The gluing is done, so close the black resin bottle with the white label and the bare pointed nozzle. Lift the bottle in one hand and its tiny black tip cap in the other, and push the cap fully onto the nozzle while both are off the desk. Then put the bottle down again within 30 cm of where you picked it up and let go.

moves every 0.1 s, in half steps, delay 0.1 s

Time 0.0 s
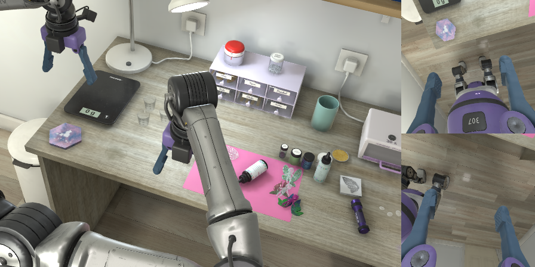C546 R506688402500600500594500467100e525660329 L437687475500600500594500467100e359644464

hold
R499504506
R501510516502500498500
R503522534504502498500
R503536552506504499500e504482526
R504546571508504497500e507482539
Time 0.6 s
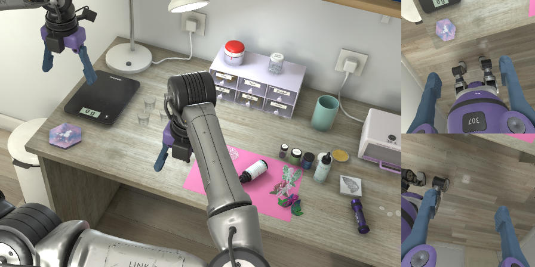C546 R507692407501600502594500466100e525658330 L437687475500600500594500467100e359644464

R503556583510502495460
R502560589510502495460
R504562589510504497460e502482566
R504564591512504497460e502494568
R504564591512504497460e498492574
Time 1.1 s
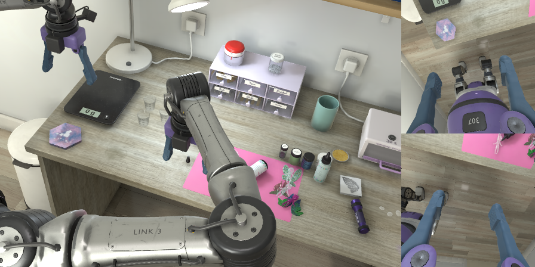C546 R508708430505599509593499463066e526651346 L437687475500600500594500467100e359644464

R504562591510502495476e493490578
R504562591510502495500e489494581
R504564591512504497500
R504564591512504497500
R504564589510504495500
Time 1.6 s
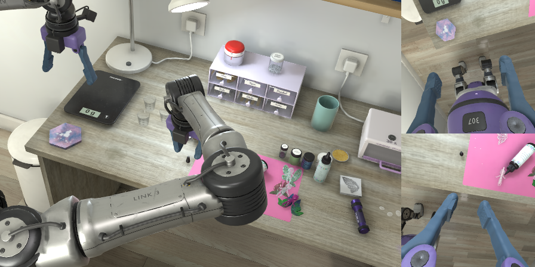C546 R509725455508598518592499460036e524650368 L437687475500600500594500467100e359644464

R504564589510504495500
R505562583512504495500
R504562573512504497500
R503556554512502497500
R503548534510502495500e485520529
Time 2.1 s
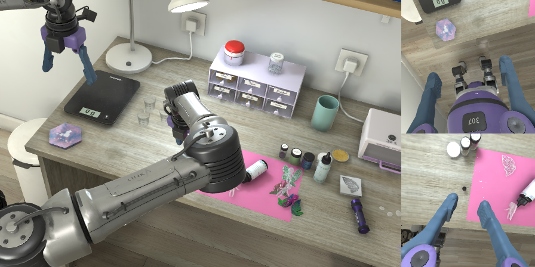C546 R510741475512596525590500457036e518657389 L437687475500600500594500467100e359644464

R502534518508502495500
R499522508506502499500
R502512502
hold
R500500500
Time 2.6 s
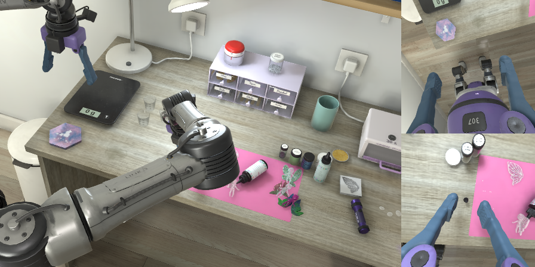C546 R510750480515594530589500455036e515661393 L437687475500600500594500467100e359644464

hold
R500500500
R502512500
R502530502
R500544502
R498548502
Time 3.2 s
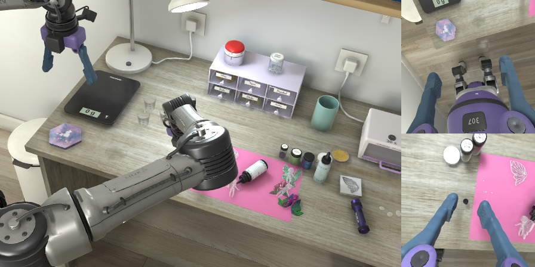C546 R510754480515594530590500455036e515663394 L437687475500600500594500467100e359644464

R500540502
R500528500
R500516500
R500506500502500498500
hold
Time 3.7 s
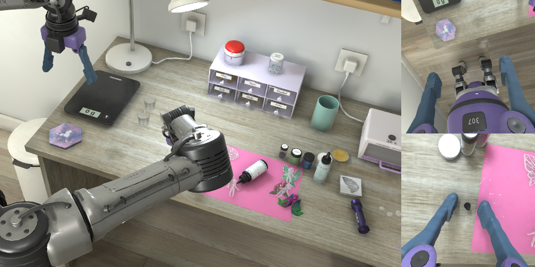C546 R510762480515594530589500455036e514668396 L437687475500600500594500467100e359644464

R500500500500500500464
hold
hold
hold
hold
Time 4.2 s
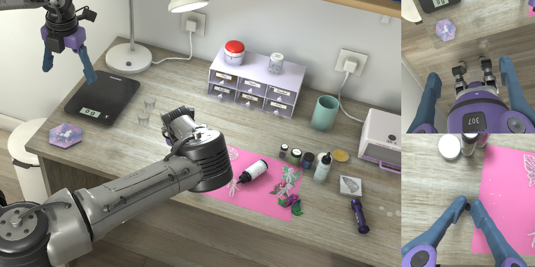C546 R510762480515594531589500455008e514668396 L437687475500600500594500467100e359644464

hold
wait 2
R500484500 L498506502502504498500
R500464500 L496516502502508498500
R500442500 L492528503504512496500
R498430500 L489538507506516495460
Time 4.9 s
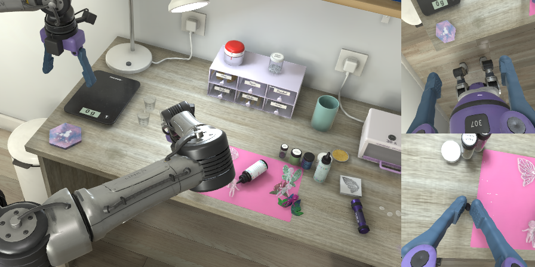C546 R510758480515594531589500455008e514666395 L437689475501600501593500464100e357645465

R486434499e503458492 L487548509509520493460
R468448499e498464498 L487556509509520493460
R440470499 L485560509509520493460
R416490499 L485560509509520493475
R404500500 L483562511506520495500
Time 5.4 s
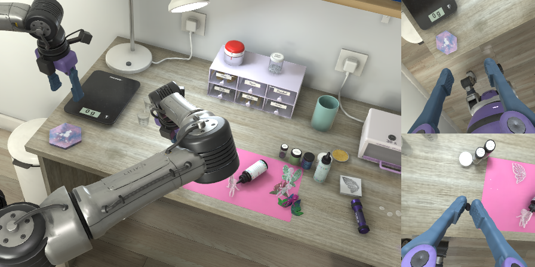C546 R500744480515594531589500455008e515657394 L433704477509599509584497446045e349651470

R400502499 L483562511506522495500
R400506497 L485560509509522493500
R402514497e462496545 L485560509509520493500
R410528498 L485560509509520493500
R424542497 L483560511509520493500
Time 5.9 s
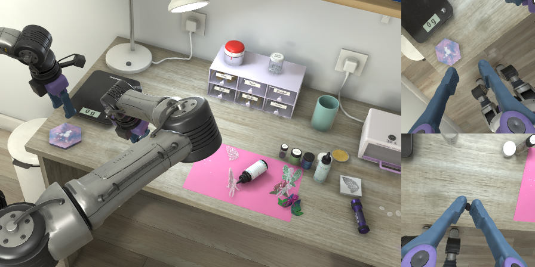C546 R476745480516594531589500455008e507656404 L429719480516598513573497432036e340660474

R452550498 L485558509509520493500
R480552500 L487556507509520493500
R494548499 L487552507509520493500
R500540500 L489544507506520495500
R500530500 L492530505504514496500
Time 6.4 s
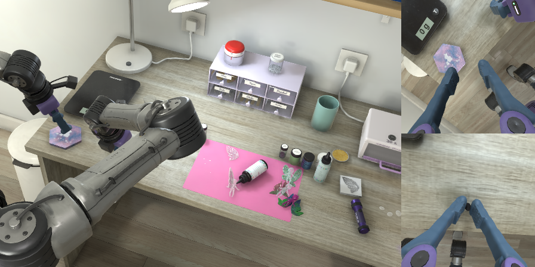C546 R464758480515594531589500455008e500663411 L425735482526595517558499419036e332668475

R500518500 L494520501504508496500
R500508500 L498508502502504498500
hold
L502500500500500500500
L500500500
R500500500500500500520
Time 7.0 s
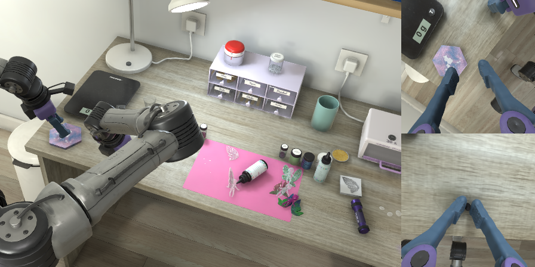C546 R464762480515594531589500455008e499666412 L424740483529594518552500414036e330671475

hold
hold
hold
hold
hold
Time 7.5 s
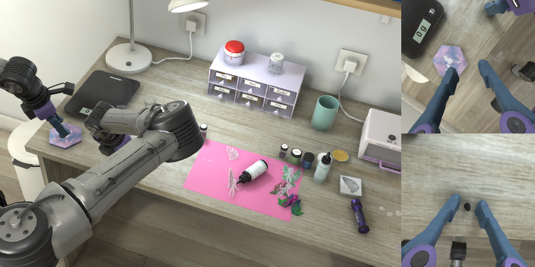C546 R464762480515594531589500455028e499666412 L424740483529594518552500414036e329671475

R502498498
R502484500
R500466500
R502446500 L502500500
R510434499498502500500 L506500501
R532438497498504502500 L514500497
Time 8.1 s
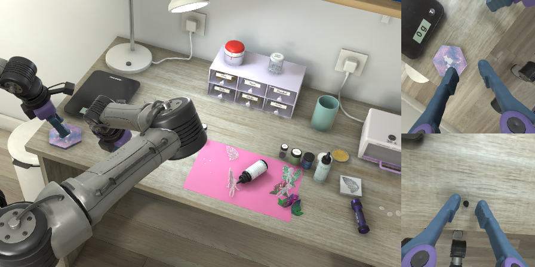C546 R465755479515594531589500455028e501662411 L424740483529594518552500414036e330671475

R555452493498508504500 L524500496
R579476489496510504500e534482461 L536500497
R593494488494510503528 L545500496
R604500487494512503500 L547500496
R606500485496512504500 L547500496
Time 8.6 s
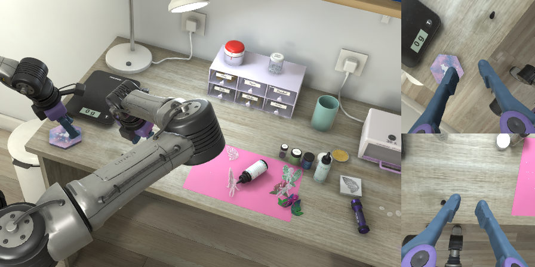C546 R479745477515595527587501450028e509656401 L430740482529594518552500414036e337672474

R606500485496510502500 L549502496
R606502487496510502500 L549504494
R606504487496512504500 L549508494
R606506487496512504500 L549512496
R604508485494512503500e510512483 L547514496
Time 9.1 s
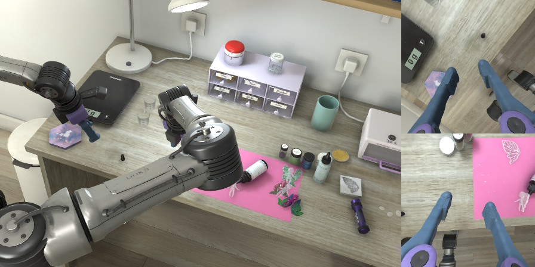C546 R511745473514597521580502440056e517659390 L445741481529594517552500414036e350673471

R604508487494510501500e505514494 L547514496
R606506487496510502500e504520496 L549516496
R604508485496512504500e500522502 L549516496
R596508486496512504500 L545516496
R583508491496512502500 L539518495
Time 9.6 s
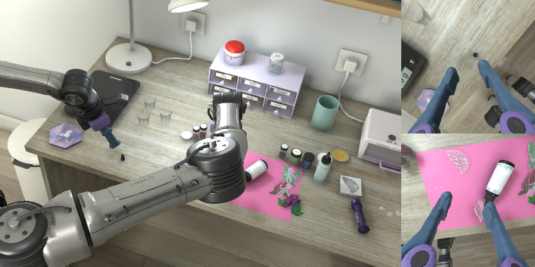C546 R540747469512598515573501432056e519664388 L458745480529594517552500414036e364677464

R561508493496512502500 L528516498
R537508495496510502500 L516516497
R516504497496508502500 L506512501
R504502500 L502506500
R500502500500502500500
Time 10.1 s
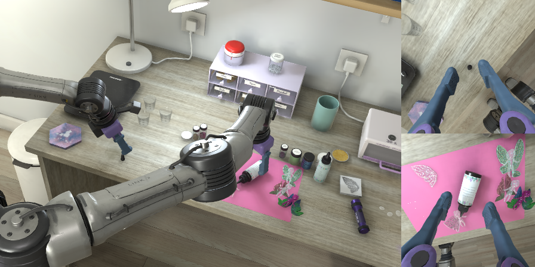C546 R554749467510599510567500425056e516670393 L465749479529594517552500414036e371681458

hold
R500500500
hold
R502502500 L500504500
R502518502 L500520500
R500538504 L498538502
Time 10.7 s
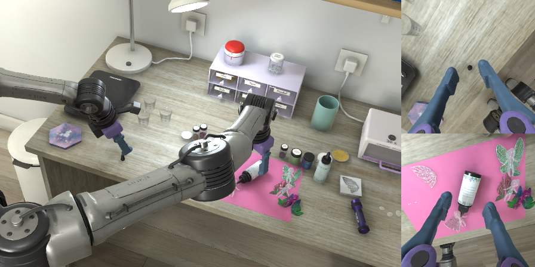C546 R554750467510599509566500424056e515670393 L465750479529594518552500414036e371681458

R498548504 L498548502
R500546502 L500548500
R500536502 L500536498
R500524500 L500524500
R500512500
